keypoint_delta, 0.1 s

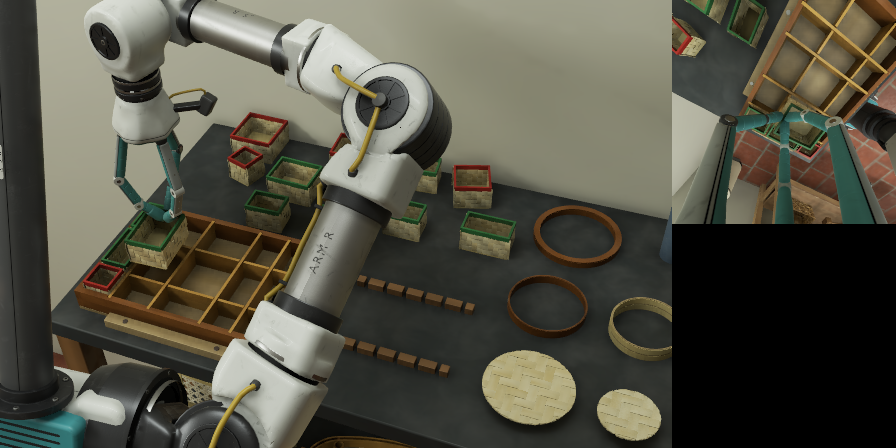R -273 822 970, 0 100 1, -34 1 -94, 0, tips 0 -7 199, 4 4 199, -4 4 199. Base. Camera 920, -3 66 75, 100 4 0

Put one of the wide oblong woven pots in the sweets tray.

R500507497505500504497500490t500513496i484490493m515490493 B500500500
